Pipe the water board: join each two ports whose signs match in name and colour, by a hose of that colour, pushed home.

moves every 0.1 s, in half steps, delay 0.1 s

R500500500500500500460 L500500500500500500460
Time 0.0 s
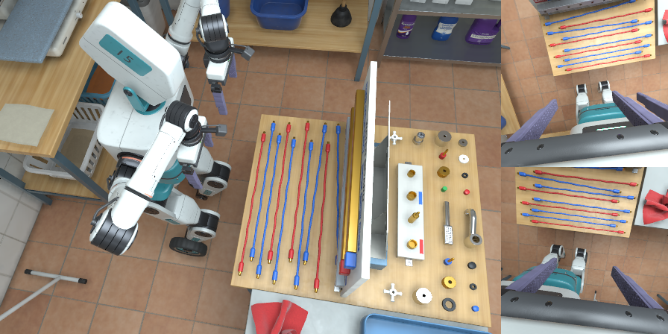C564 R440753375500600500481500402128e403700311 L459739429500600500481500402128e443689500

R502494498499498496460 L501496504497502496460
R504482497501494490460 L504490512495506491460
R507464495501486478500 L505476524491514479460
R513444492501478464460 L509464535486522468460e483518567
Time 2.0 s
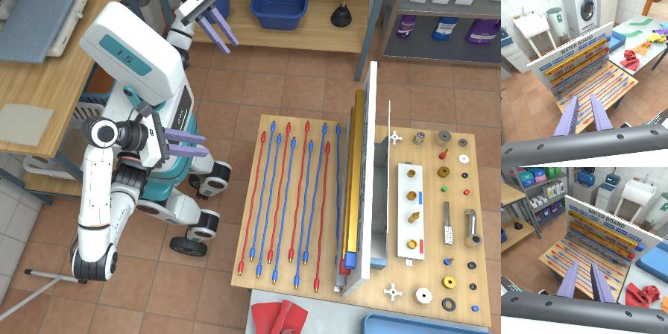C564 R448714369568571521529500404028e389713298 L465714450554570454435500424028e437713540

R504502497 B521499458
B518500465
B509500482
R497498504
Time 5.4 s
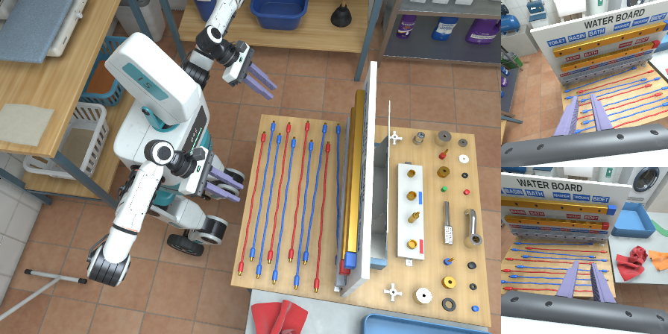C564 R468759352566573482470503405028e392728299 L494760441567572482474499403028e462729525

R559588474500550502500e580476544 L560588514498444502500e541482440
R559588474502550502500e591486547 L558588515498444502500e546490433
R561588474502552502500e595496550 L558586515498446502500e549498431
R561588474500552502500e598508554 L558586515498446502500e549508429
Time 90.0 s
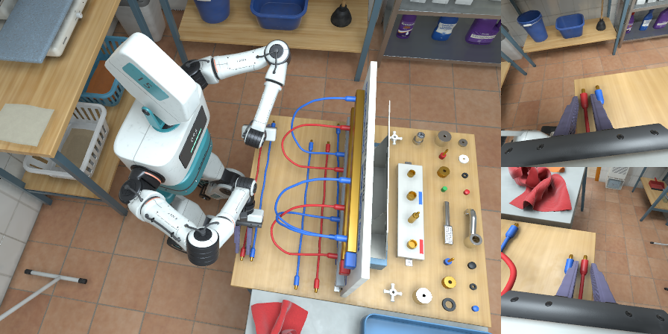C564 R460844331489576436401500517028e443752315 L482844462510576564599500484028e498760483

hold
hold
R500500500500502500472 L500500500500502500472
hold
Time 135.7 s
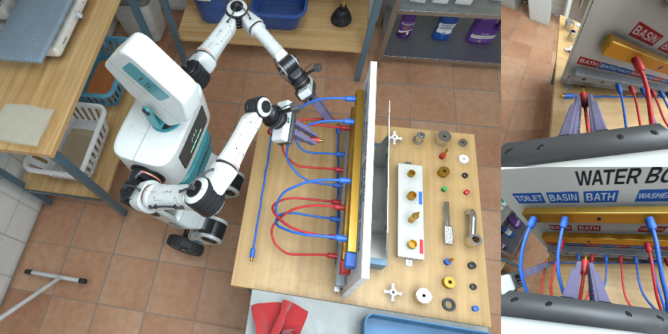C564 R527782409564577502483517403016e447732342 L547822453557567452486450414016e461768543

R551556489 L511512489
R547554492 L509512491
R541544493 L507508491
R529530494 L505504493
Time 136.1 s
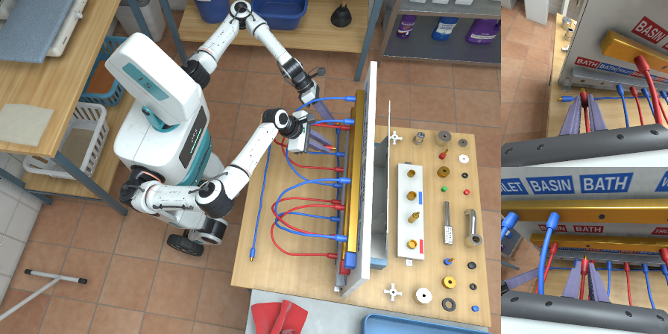C564 R539794407565576502483517403016e452740344 L549825450557567452486450414016e465767540

R516516498 L504502497
R504506499
hold
hold
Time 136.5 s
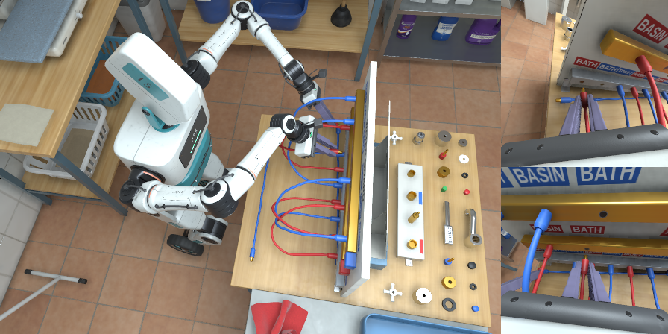C564 R543798406565576502483517403016e454743345 L550826449557567452486450414016e466766540

hold
hold
R510498499 L508500499
R518498496500498500500 L516500498
R518498496 L518500498498500498500
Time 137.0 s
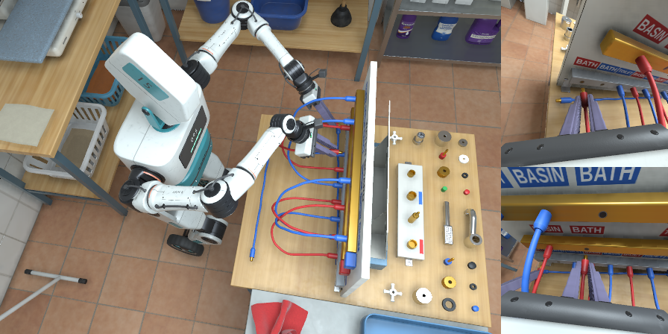C564 R544798406565576502483517403016e454744345 L551826449557567452486450414016e466766539

R516496496 L516498498
L510498499
hold
hold
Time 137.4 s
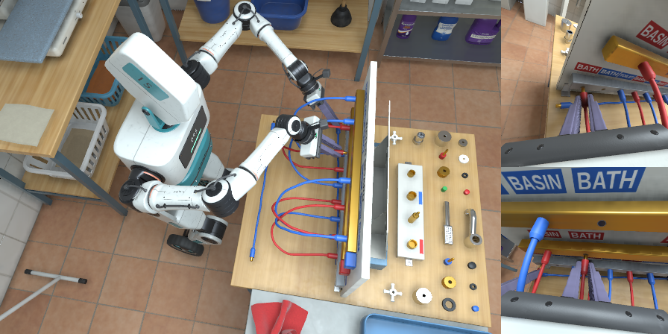C564 R547798405565576503484517403016e455745346 L554826449557566451485450415016e468766538

hold
R502500502
L502500502
R506502499 L508498501
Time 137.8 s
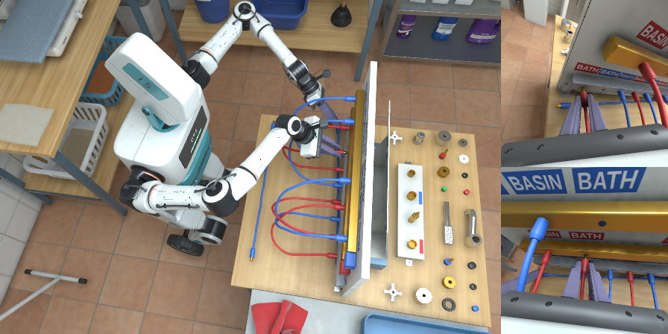C564 R547798405565576503484517403016e455745346 L554825449557566451485450415016e468766538

R512500496 L514498498
R518500496 L516498498500498500500
R517498494500500498500 L518498500500498498500
R517500494 L518498500499498496500
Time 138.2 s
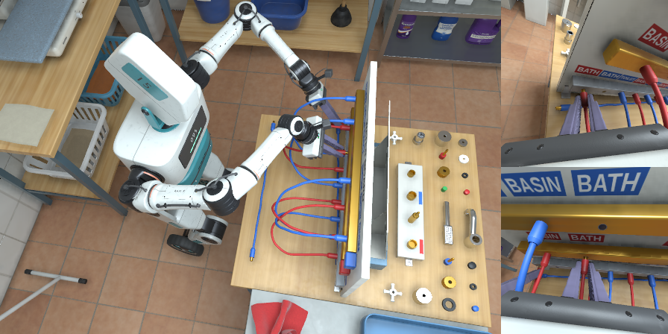C564 R549798405564576503484517403016e455746347 L556825449557567452486450415016e469765537

L516498500
hold
hold
L520496499488498498500
L526496501478496499500
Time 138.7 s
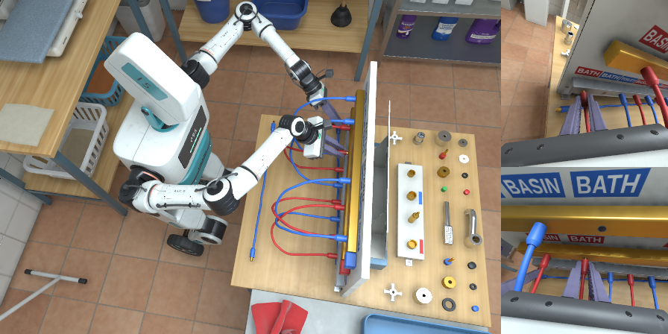C564 R550798405565576503484517403016e455746347 L557825449557566452486450415016e470765536

L532494500469496498500
R512500496502502498500 L538494501469494498500
R517498494511502494500 L541492503487492494500
R525498489521502491500 L543490502507492491500
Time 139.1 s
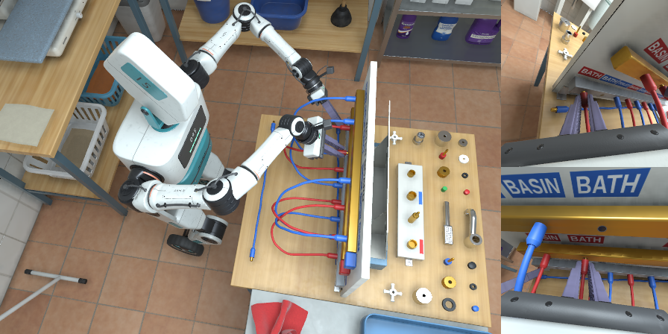C564 R550798405565576503484517403016e456746347 L557826448555557439488434426015e467768539

R530498484529502488500 L545492502521494489500
R534496481529504488500 L543492502524494487500
R538496481511504491500 L538492501511494489500
R538496481489506493500 L538492501493496493500
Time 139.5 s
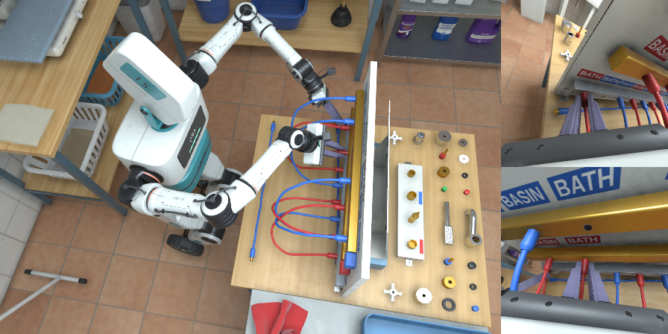C564 R550798404567572518485536408015e454750338 L558825448557564448487444418015e470766536

R536496481475506495500 L539492503485496494500
R536496481471504496500 L539492503489494493500
R536496479487504494500 L538492501503494492500
R536496479505504491500 L536492501515494490500e520482481
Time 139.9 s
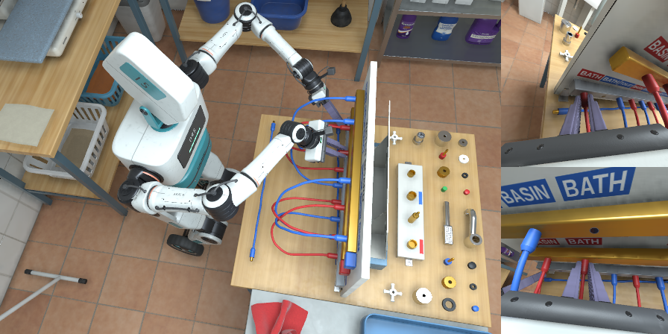C564 R551798404566575508484524404016e456748345 L558825448556562445487441421015e470767537

R536496479511504491500 L528494500517496492500
R536496479507504489500 L516496500511498494500
R538496479493504491500 L506498499504500497500
R536496481483504494500 L498500498
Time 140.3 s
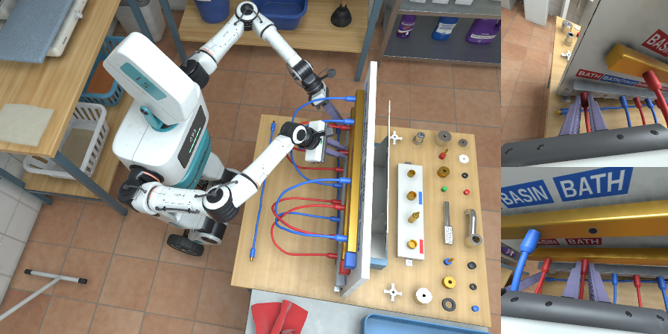C564 R551798404566574511484528405016e455748343 L558825448557566451486449415016e471764535

R528498484481502494500 L496500499500502500500
R517498490487502496500
R507500495494502497500 L496500499
R498500500496500499500
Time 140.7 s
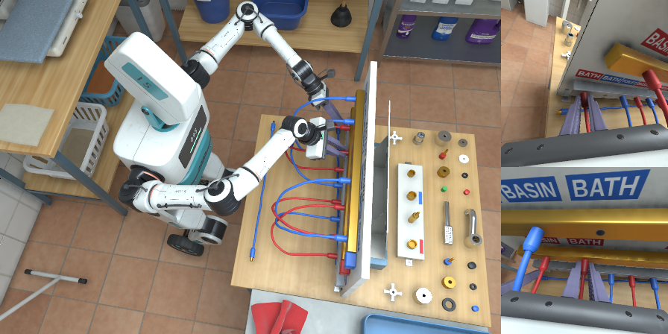C564 R551798404564577504484519403016e456747347 L558825448557566452486450415016e471764536

R496500501498500498500
hold
hold
R496500503500500500512 L496500499500500500512
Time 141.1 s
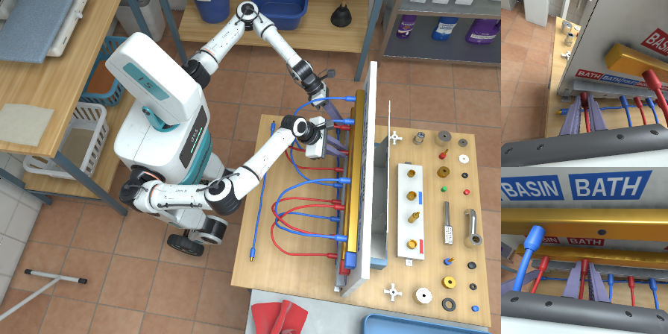C564 R551798404565576503484517403016e456746348 L558825449557566452486450415016e471764536

hold
hold
hold
hold
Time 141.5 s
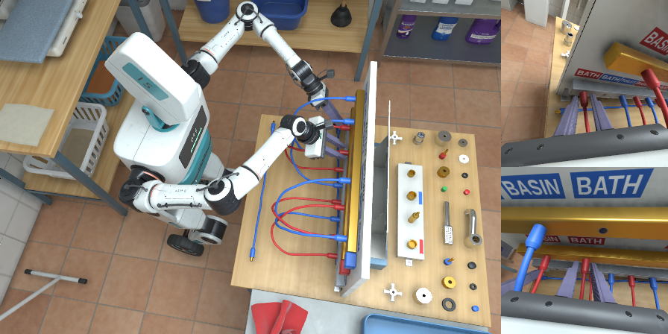C564 R550798405565576503484517403028e456746348 L558825448558566452486450415028e470764536

hold
L498500502
R496496499 L497496504
R490488499 L493490507
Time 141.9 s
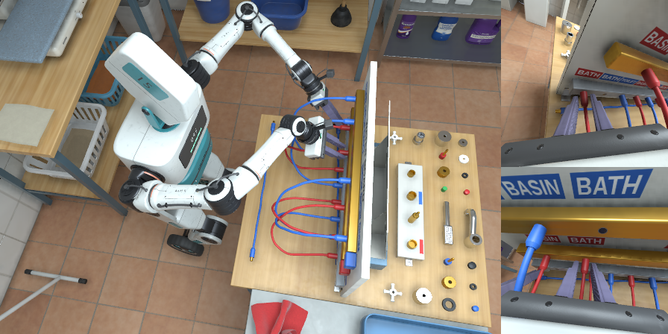C564 R550798405565576503484517403028e456746348 L558825449557566452486450415028e470764536

R476470501 L481480513
R462454501 L472470516
R448442505 L472466514
R441438508 L471468510
